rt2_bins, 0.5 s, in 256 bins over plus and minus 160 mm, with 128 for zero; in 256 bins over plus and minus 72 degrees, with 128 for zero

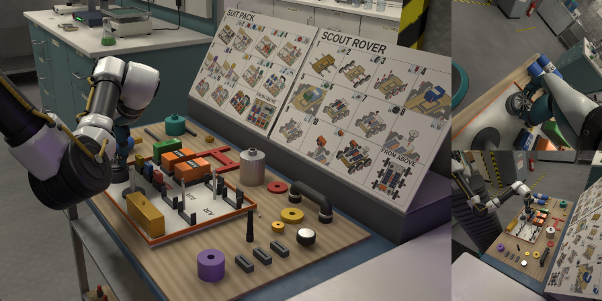R 424 -288 48, -2 -3 -100, 58 82 -4, 33, tips 16 21 124, 24 69 125, 7 68 124, -10 43 56, -22 42 51. Base. Camera -562 -661 535, 90 10 -42, 11 -99 0

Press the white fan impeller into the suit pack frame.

0 129 128 134 128 128 128 207 128 128 128 128 128 128 128 128 128 128 128 128 128 128 128 128 128 128
